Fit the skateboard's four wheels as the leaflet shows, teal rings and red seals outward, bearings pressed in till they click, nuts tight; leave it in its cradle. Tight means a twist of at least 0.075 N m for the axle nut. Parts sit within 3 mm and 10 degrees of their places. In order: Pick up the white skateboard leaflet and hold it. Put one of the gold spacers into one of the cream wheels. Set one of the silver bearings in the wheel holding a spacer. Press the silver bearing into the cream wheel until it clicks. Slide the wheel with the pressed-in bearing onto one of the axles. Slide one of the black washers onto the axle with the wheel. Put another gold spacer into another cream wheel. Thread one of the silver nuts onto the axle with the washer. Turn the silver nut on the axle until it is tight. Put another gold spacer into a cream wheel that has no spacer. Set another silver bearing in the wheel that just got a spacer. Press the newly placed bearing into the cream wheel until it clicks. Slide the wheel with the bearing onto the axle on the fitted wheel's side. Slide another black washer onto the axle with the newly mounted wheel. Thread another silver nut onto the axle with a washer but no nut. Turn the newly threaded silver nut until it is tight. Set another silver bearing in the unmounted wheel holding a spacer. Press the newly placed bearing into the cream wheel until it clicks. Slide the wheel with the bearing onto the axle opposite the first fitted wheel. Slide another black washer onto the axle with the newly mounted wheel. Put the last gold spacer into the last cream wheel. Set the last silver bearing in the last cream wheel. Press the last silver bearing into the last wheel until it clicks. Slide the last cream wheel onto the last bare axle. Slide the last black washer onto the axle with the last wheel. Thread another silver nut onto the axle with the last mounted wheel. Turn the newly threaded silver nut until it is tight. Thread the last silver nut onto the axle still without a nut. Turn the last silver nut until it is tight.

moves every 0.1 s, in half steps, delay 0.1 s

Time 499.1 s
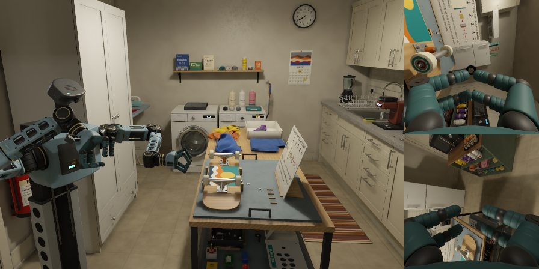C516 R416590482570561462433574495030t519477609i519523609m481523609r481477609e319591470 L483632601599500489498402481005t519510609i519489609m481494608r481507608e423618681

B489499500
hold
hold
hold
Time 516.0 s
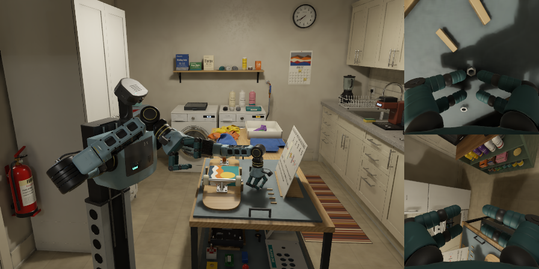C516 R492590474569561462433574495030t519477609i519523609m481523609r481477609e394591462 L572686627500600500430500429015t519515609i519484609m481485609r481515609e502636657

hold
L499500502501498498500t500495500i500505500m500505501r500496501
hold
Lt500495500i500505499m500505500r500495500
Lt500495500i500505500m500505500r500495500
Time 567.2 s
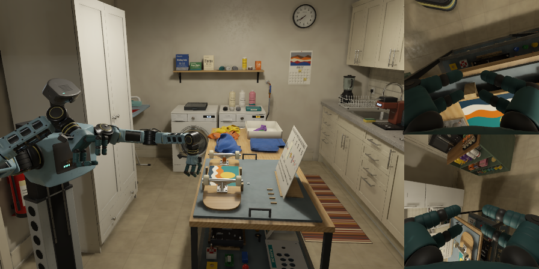C516 R412590485570561462433574495030t519477609i519523609m481523609r481477609e314591472 L485669634500600500535500594025t519520609i519480609m481480609r481520609e422624676

B516510500
B525516500
B534522500
B542527500
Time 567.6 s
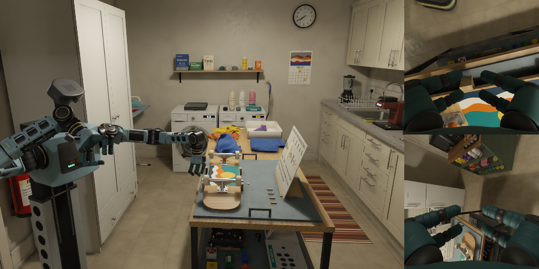C516 R420590485570561463433574495030t519477609i519523609m481523609r481477609e321592473 L493668634500600500535500594025t519520609i519480609m481480609r481520609e428624676

B549531499
B553534499
B556536499
B558538500
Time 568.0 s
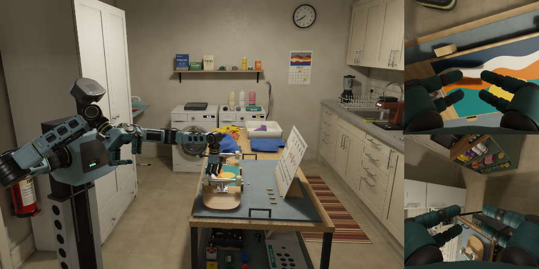C516 R448590487570561462433574495030t519477609i519523609m481523609r481477609e350591475 L521669636500600500535500594025t519520609i519480609m481480609r481520609e458624678

B558538500
B556536500
B552533499
B547530500
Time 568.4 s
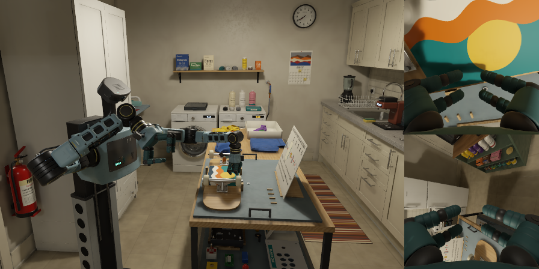C516 R476590490569561462432574495030t519477609i519523609m481523609r481477609e377591477 L549669639499600500535500594025t519520609i519480609m481480609r481520609e485624680

B541526500
B533521500
B524516499
B515510500
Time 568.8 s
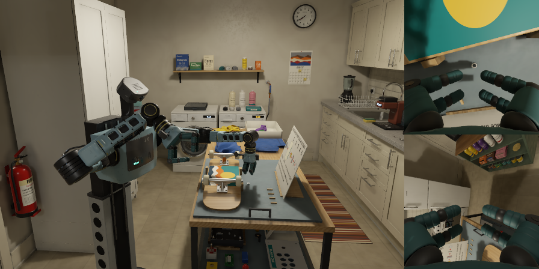C516 R493590491569561462432574495030t519477609i519523609m481523609r481477609e394591478 L566669640499600500535500594025t519520609i519480609m481480609r481520609e502623682

hold
hold
hold
hold
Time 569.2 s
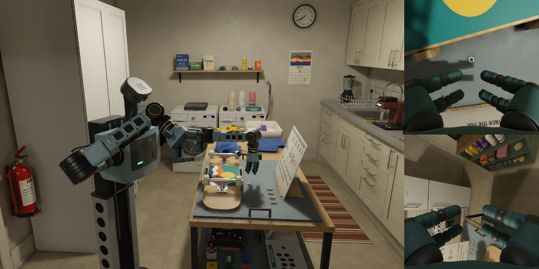C516 R493589491570561462433574495030t519477609i519523609m481523609r481477609e396591479 L567668640500600500535500594025t519520609i519480609m481480609r481520609e504623682

hold
hold
hold
hold
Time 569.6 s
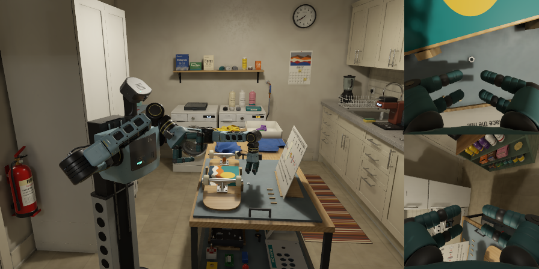C516 R494590491569561462432574495030t519477609i519523609m481523609r481477609e396591479 L568669640499600500535500594025t519520609i519480609m481480609r481520609e504624682

L496512502500492500500
L499530502500484500500
L500542503501480498500
L500540503501480498500
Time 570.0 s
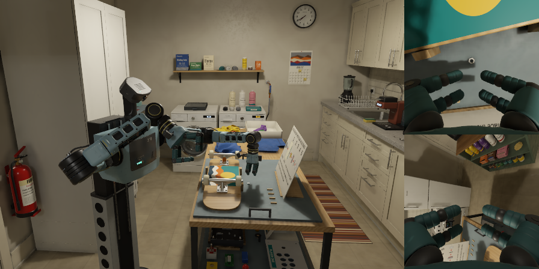C516 R494590491570561462433574495030t519477609i519523609m481523609r481477609e396591479 L568673640499600500529500596025t519520609i519480609m481480609r481520609e504625681

L499526502500486497500
hold
hold
L497500500
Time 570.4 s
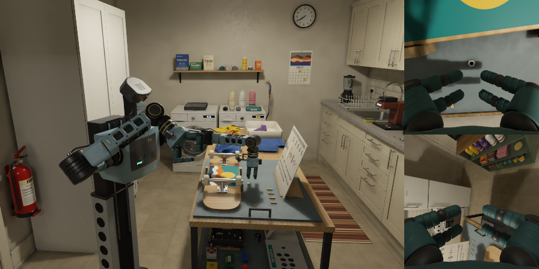C516 R494590491570561462433574495030t519477609i519523609m481523609r481477609e396591479 L568676640500600500523500597025t519520609i519480609m481480609r481520609e503626682

hold
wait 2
L496504499500504500500t500495500i500505500m500504500r500496500
L496508499500510500500t500498499i500504498m500504498r500496498
L497518498502520501500t500496500i500504500m500504500r500496500
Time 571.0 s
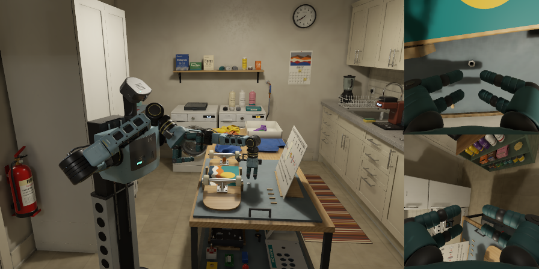C516 R494590491570561462433574495030t519477609i519523609m481523609r481477609e396591479 L568677640501600500524500597021t519518609i519481609m481481609r481518609e503626682

L496524495502526501500t500497498i500505497m500505498r500495497
L496528495500528500500t500500501i500500501m500499501r500500501
L496530495500528500500t500497499i500505498m500504498r500495498
L497532498500520500500t500500501i500499501m500499501r500501501
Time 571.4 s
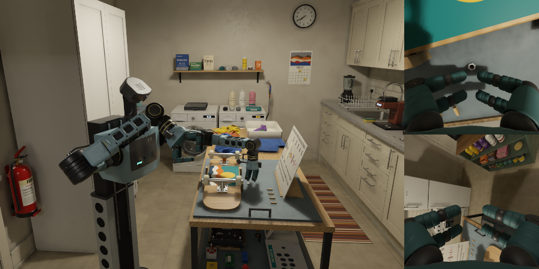C516 R494590491570561462433574495030t519477609i519523609m481523609r481477609e396591479 L568681639500600500539500592015t519516608i519485608m481485608r481514608e503627681

L496532499500512500500m500500501r500501501
L497524500
Li500499501
hold
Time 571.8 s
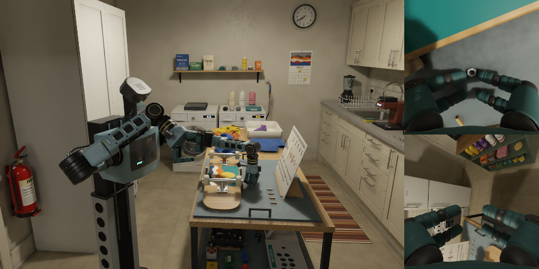C516 R494590491570561462433574495030t519477609i519523609m481523609r481477609e396591479 L567686639500600500544500590015t519515609i519485609m481485609r481515609e503629681

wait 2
Lt500495500i500505500m500505500r500495500
L498498499500502500500
Li500505500r500495500
Lt500495500i500505500m500505500r500495500
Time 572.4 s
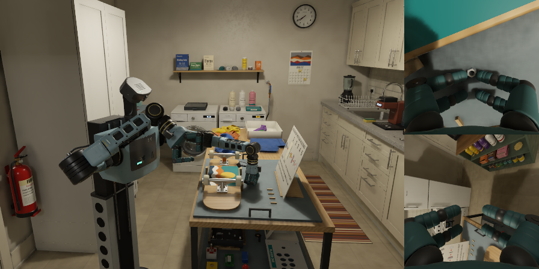C516 R494590491570561462433574495030t519477609i519523609m481523609r481477609e396591479 L567686639500600500544500590007t519511609i519488609m481488609r481512609e503629681

Lt500501500i500500501m500505500r500495500
Lt500501500i500499500m500505500r500495500
Lm500505500r500496500
Lt500497499i500503498m500501498r500498498
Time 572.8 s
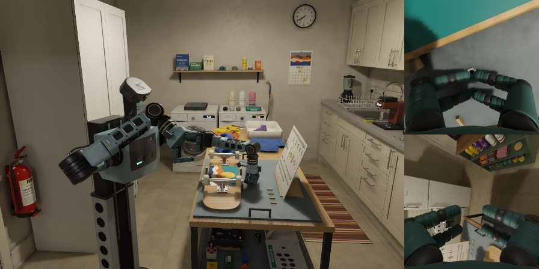C516 R494590491570561462433574495030t519477609i519523609m481523609r481477609e396591479 L567686639500600500545500589006t519511609i519489609m481493609r481507609e503629680

L499498502t500496498i500505497m500502497r500498497
hold
L497498500i500505498
L497496500t500497499m500503498r500497498
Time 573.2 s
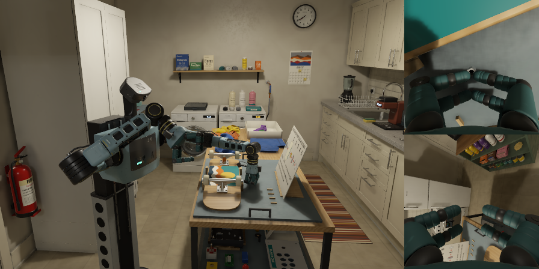C516 R494590491570561462433574495030t519477609i519523609m481523609r481477609e396591479 L568686639500600500545500589004t519510608i519490608m481493608r481506608e503629680

Lt500496498i500506497r500496497
Li500506496m500504497
Lt500495497i500507495m500505497r500495497
L498496499i500508494m500505496r500495496
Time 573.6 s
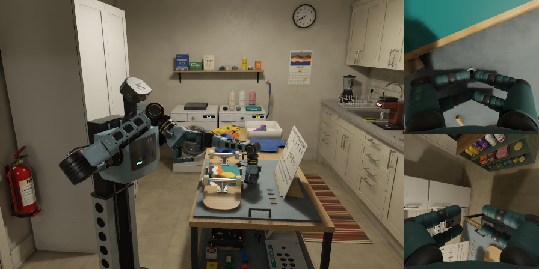C516 R494590491570561462433574495030t519477609i519523609m481523609r481477609e396591479 L567685639500600500545500589003t519509609i519490609m481494608r481506608e503629681

hold
L498492499
L497478498498500496500
L496460495497498493500
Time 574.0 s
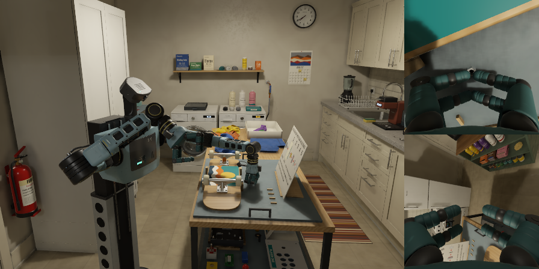C516 R494590491570561462433574495030t519477609i519523609m481523609r481477609e396591479 L568685639500600500545500589003t519509609i519490609m481494607r481506607e503629680

L495448489496498482500
L491444481494496471500
L489444475494496461500
L488442469491496454500
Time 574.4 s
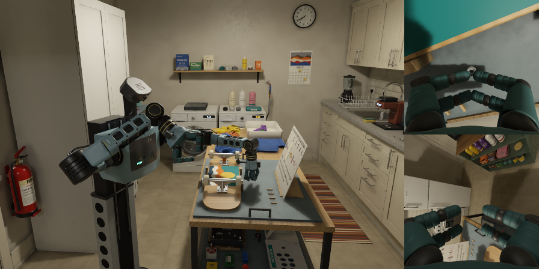C516 R494590491570561462433574495030t519477609i519523609m481523609r481477609e396591479 L567677637511599498543497590003t519509609i519490609m481494607r481506607e500626687

L487440466490496453500
L487440466490496453500
L487442466490496453500
L489442465490496453500
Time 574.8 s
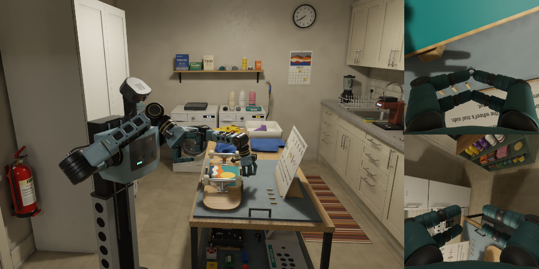C516 R494590491570561462433574495030t519477609i519523609m481523609r481477609e396591479 L566668632534594494540491591003t519509609i519490609m481494607r481506607e497623692

L489442465491496451500
L489442465491498451500
L487442466491498451500
L487442466491496451500
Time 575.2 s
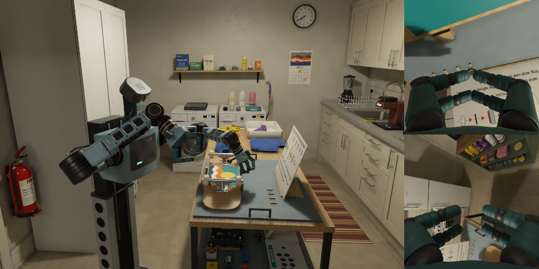C516 R494590491570561462433574495030t519477609i519523609m481523609r481477609e396591479 L565658626561579491534485593003t519509609i519490609m481494607r481506607e493619697

L490442466489496450500
L490444466489496450500
L490444466489496450500
L490444466491496451500
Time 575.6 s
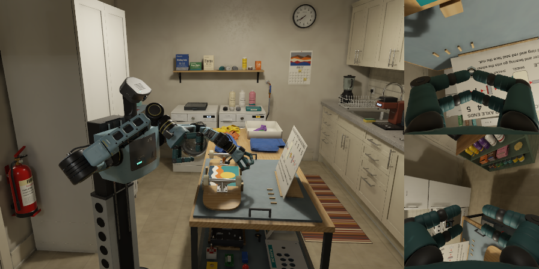C516 R494590491570561462433574495030t519477609i519523609m481523609r481477609e396591479 L564648620580559488527482595003t519509609i519490609m481494607r481506607e492620698

L490442466491496451500
L490444466491496451500
L490444466489496450500
L492444467489496450500e515530472
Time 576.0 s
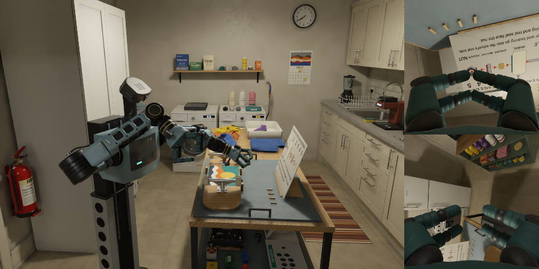C516 R494590491570561462433574495030t519477609i519523609m481523609r481477609e396591479 L563638615593535487520481596003t519509609i519490609m481494607r481506607e494624695

L492448470491496454500e515530472
L493452473493496458500e515528472
L494462478495496466500
L496472485494496474500
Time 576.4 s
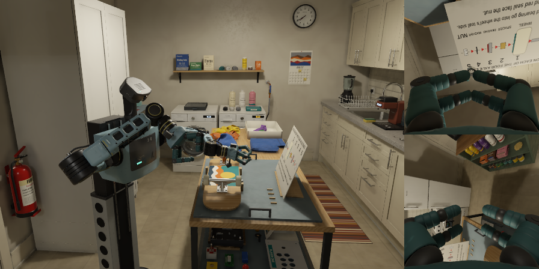C516 R494590491570561462433574495030t519477609i519523609m481523609r481477609e396591479 L562630610599512488514482597003t519509609i519490609m481494607r481506607e496627692

L497484490
L496492495499500492500i500509493m500505496r500495496
hold
hold
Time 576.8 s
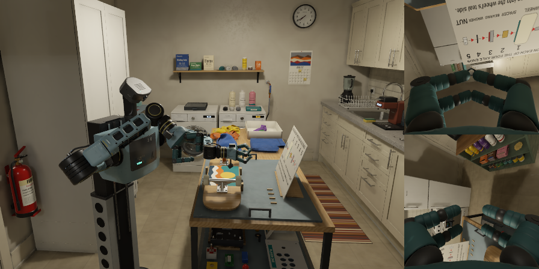C516 R494590491570561462433574495030t519477609i519523609m481523609r481477609e396592479 L562626608599501489511483598003t519509609i519490609m481494607r481506607e497630689

hold
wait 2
L500500503
hold
hold
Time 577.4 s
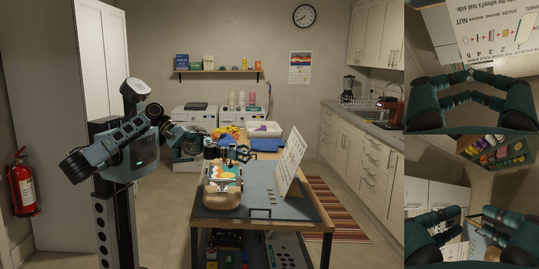C516 R494590491570561462433574495030t519477609i519523609m481523609r481477609e396592479 L562627608599500489511483598003t519509609i519490609m481494607r481506607e497630689

hold
hold
B498501500
B493503500
B485507500
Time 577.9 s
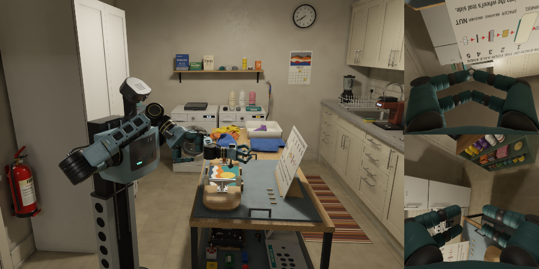C516 R493590491569561462432574495030t519477609i519523609m481523609r481477609e395592480 L562627608599501489511483598003t519509609i519490609m481494607r481506607e496630690

B477511500
B469516500
B462519500
B455522499
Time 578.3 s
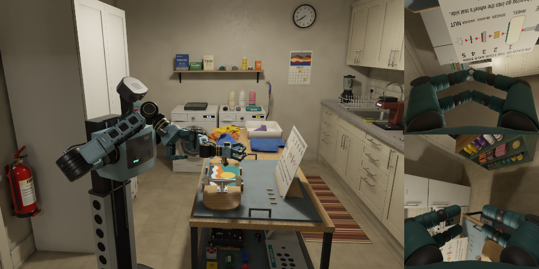C516 R487590500570561462433574495030t519477609i519523609m481523609r481477609e390591486 L555627617599500489511483598003t519509609i519490609m481494607r481506607e491629698

B449525499
B444528500
B440529500
B437531500
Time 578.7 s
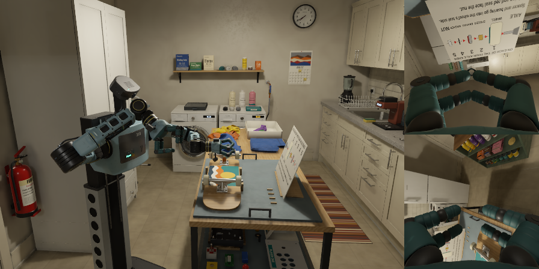C516 R471590522570561462433574495030t519477609i519523609m481523609r481477609e373592511 L540627639599500489511483598003t519509609i519490609m481494607r481506607e474630722

B435532499
B434533499
B433533499
B434532500
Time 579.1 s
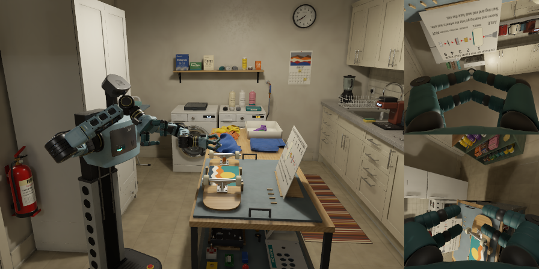C516 R453590547569561462433574496030t519477609i519523609m481523609r481477609e355592535 L522627664599500489511483598003t519509609i519490609m481494607r481506607e457630746

B436531500
B439530500
B443529499
B448526499
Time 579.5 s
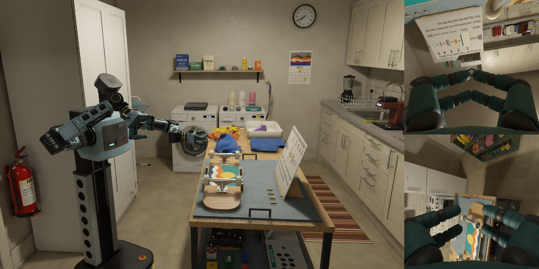C516 R438590568569561462433574495030t519477609i519523609m481523609r481477609e343592553 L508627684599500489511483598003t519509609i519490609m481494607r481506607e444630764

B453523500
B459520500
B467516500
B474512500
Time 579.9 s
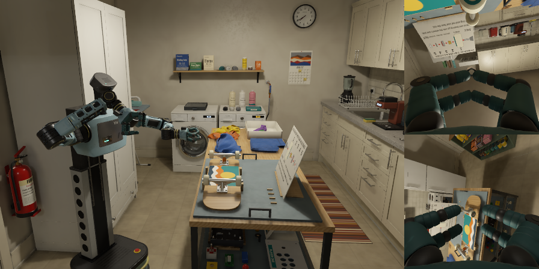C516 R426589585569561462433574496030t519477609i519523609m481523609r481477609e330592571 L496627701599500489511483598003t519509609i519490609m481494607r481506607e432630781

B482509500
B490505500
hold
hold
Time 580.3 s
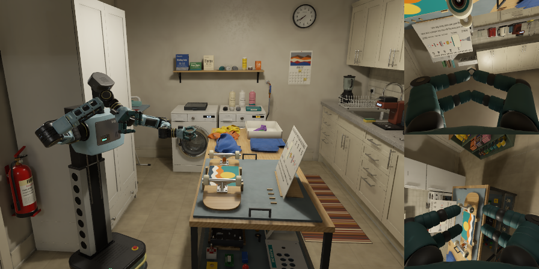C516 R422589591569561462433574495030t519477609i519523609m481523609r481477609e325592579 L492627708599500489511483598003t519509609i519490609m481494607r481506607e426630789

hold
hold
hold
hold
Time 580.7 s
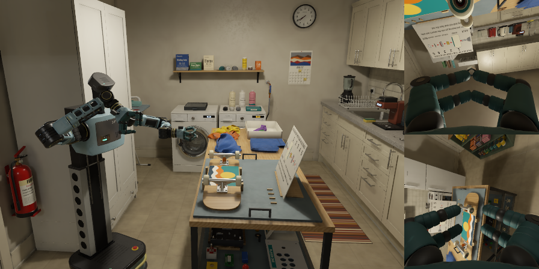C516 R422590590569561462433574496030t519477609i519523609m481523609r481477609e325592579 L492627707599500489511483598003t519509609i519490609m481494607r481506607e426630789

hold
hold
L500506500494500501500
L503514502486500502500
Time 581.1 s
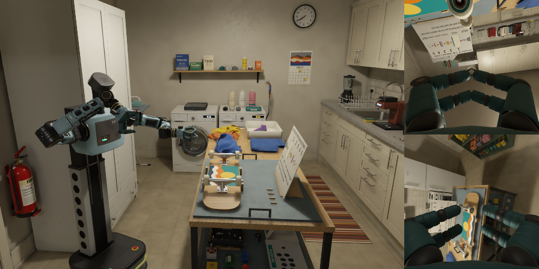C516 R423590590569561462433574496030t519477609i519523609m481523609r481477609e325592579 L492627707599501489511483598003t519509609i519490609m481494607r481506607e426630789

L506524502476500502500
L512534501466500503500
L514542501459500502500
L516548502455500504500
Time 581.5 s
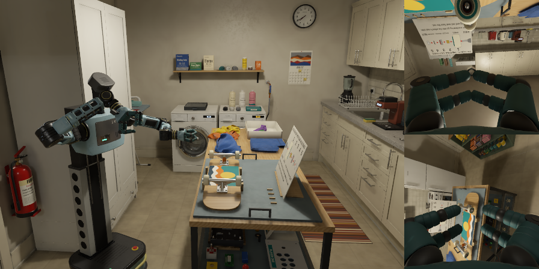C516 R422590590569561462433574496030t519477609i519523609m481523609r481477609e325592579 L494632707599500489511500599003t519509609i519490609m481494607r481506607e426632789

L516550502452500505500
L516552502452498505500
L516550502452500505500
L517550500452500505500
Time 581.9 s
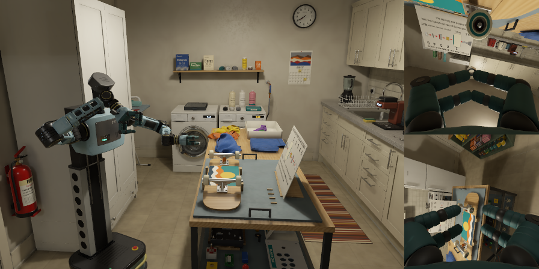C516 R422590590569561462433574496030t519477609i519523609m481523609r481477609e325592579 L497640707599500489510527596003t519509609i519490609m481494607r481506607e424637787

L517550500452500505500
L516552502452500505500
L516552502452500505500
L516550502452500505500
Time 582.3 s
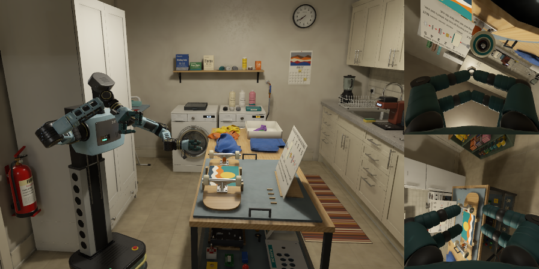C516 R422590590569561462433574496030t519477609i519523609m481523609r481477609e325592579 L500649707599500489509552585003t519509609i519490609m481494607r481506607e422642786

L516546502455500504500e495522486
L514540501459500505500
L510534503468500504500
L506524502476500502500
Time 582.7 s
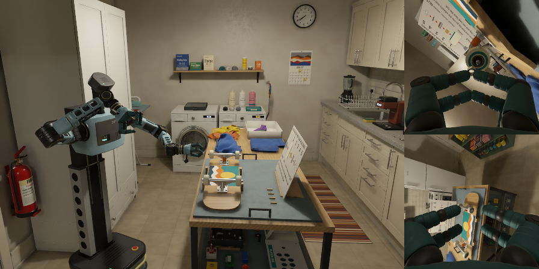C516 R422590590569561462433574496030t519477609i519523609m481523609r481477609e325592579 L503656707599500490507571570003t519509609i519490609m481494607r481506607e421645784

L502514501
hold
hold
hold
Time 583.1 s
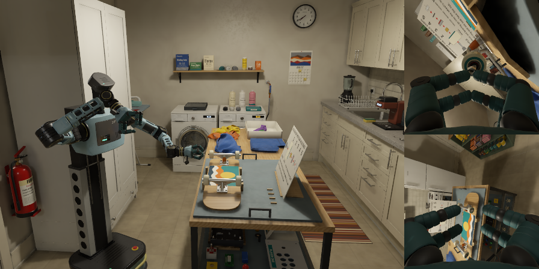C516 R422590590569561462433574496030t519477609i519523609m481523609r481477609e325592579 L503658707599500490507575566003t519510609i519490609m481494607r481506607e421646783

L507498507
L515498513499498502500
L521498512
L520498507
L516498502
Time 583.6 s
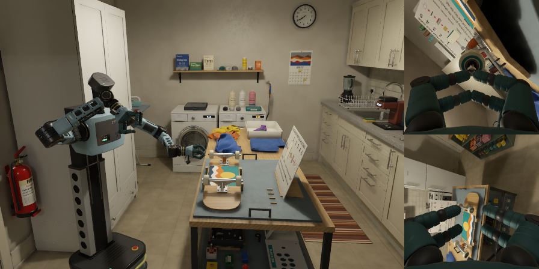C516 R422590590569561462433574496030t519477609i519523609m481523609r481477609e325592579 L506658709600500490506575566003t519510609i519490609m481494607r481506607e421646783

L513498499
L510498500
L507498500
L506498499
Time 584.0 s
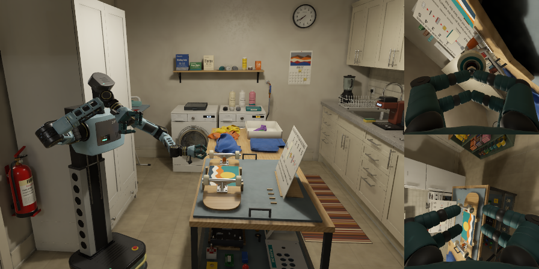C516 R422590590569561462433574496030t519477609i519523609m481523609r481477609e325592579 L508658708600500491506575566003t519510609i519490609m481494607r481506607e422646783

L506500499
L507500500
L507500500
hold
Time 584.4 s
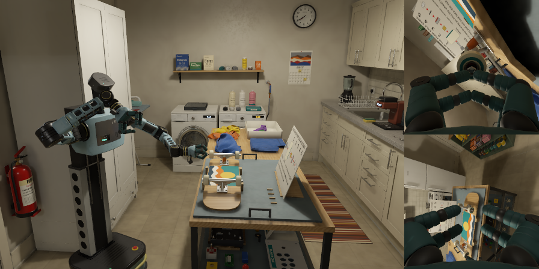C516 R422590590569561462433574496030t519477609i519523609m481523609r481477609e325592579 L510658708600500490506575565003t519509609i519490609m481494607r481506607e422646782

hold
hold
L502496497527500497500t500493495i500511493m500507495r500492495
L501494491559500493500t500492494i500511492m500508494r500492494
L502492487596500490500
